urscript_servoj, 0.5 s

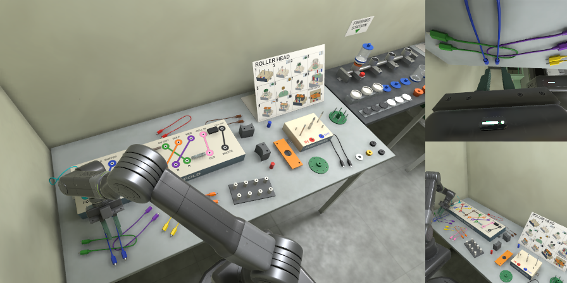R joints -32 65 58 29 92 28, 471 315 69, -68 15 -72, -12 -99 -9, 24. Torso joints 485. Base. Camera 58 265 1009, 45 -40 -80, -61 -79 5
servoj([-0.5555, 1.1276, 1.0177, 0.5027, 1.5983, 0.4966])
rq_move(199)
set_torso([0.485])
set_base([0.000, 0.000, 0.0000])

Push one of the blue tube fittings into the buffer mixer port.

servoj([-0.5681, 1.1442, 1.0393, 0.5300, 1.6143, 0.5994])
